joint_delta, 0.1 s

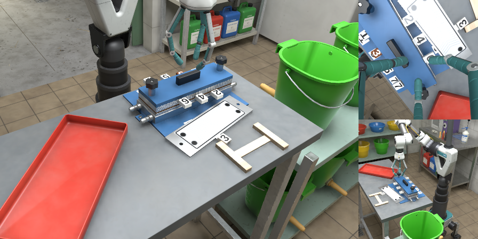R joints 147 31 -122 119 129 -72 138, 485 -95 166, -1 0 -100, 36 -93 -1, 44, tips 0 -28 200, 24 14 200, -25 14 200. Torso joints 285. Base. Camera 967 -680 587, -51 58 -63, 72 69 7

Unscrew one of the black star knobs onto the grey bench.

R499487505496503500508501t500500500i500500500m500500500 B497523500
